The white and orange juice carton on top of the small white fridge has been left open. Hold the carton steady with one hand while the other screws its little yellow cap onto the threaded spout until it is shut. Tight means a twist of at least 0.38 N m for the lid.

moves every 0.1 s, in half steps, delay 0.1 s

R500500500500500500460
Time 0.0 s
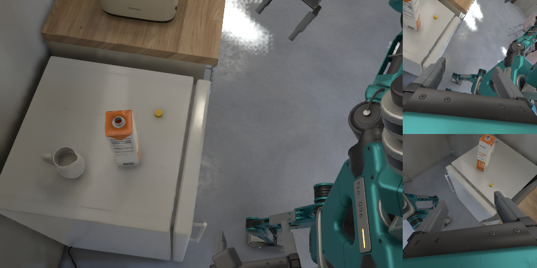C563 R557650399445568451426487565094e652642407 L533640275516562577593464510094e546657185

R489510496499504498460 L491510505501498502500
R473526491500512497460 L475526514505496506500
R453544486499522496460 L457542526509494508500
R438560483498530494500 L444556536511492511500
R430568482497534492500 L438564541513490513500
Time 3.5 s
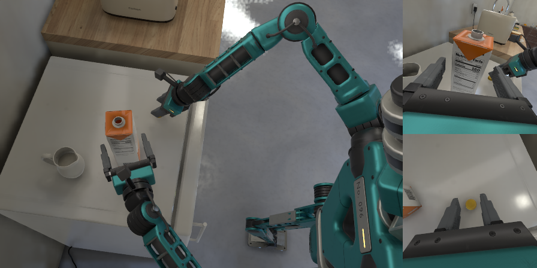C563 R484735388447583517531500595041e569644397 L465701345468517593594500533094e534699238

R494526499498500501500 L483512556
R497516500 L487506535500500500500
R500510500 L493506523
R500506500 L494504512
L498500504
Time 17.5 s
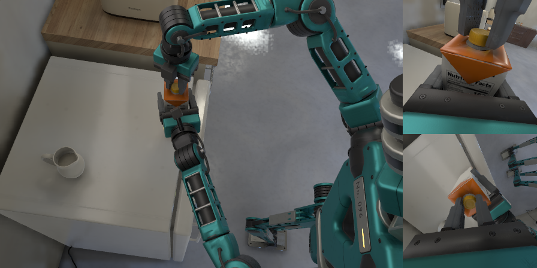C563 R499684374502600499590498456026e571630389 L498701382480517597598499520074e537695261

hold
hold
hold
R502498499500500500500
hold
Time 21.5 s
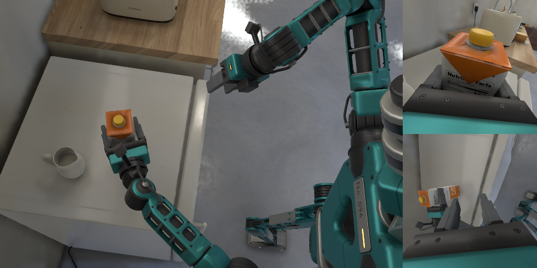C563 R525673367455588514587540528042e605631409 L462703357466517593594501534074e536695258

hold
L500498500500500500520
L500500500
hold
L500500500
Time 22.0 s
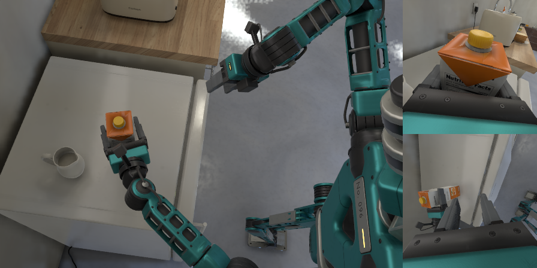C563 R524673367455588514587540528042e605631409 L462703357466516593594501534082e536695258

L500500497
L503498488
L509496473
L518488445
L528480419
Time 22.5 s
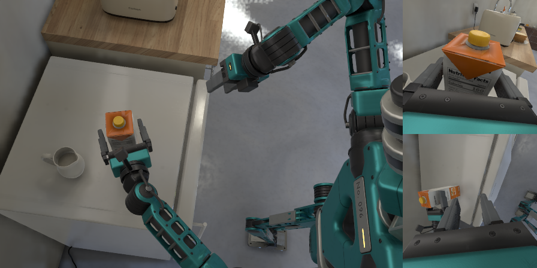C563 R524673368455588514587540528042e605631409 L463702353466517593594501534094e535696253

L535476409
L535472412
L527472428
L520476448
L512486473
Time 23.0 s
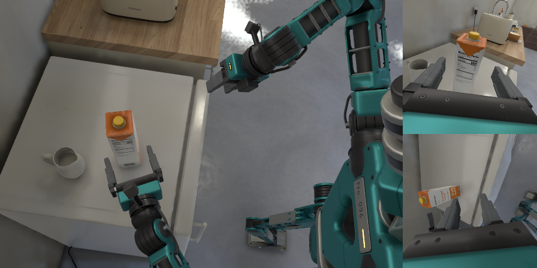C563 R525673367455588514587540528042e605631409 L471695330466517593594501534094e533697223

hold
hold
hold
hold
hold
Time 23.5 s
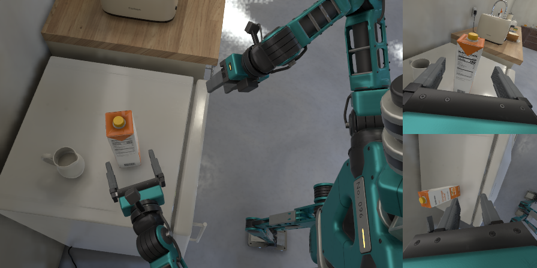C563 R524673367455588514587540528042e605631409 L472694328466517593594501534094e534696219

L500500500
hold
hold
hold
hold
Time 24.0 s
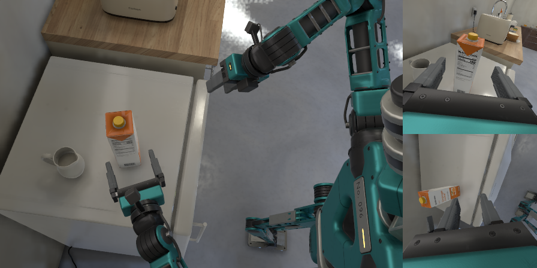C563 R525673367455588514587540528042e605631409 L472694328466517593594501534094e534696219

done
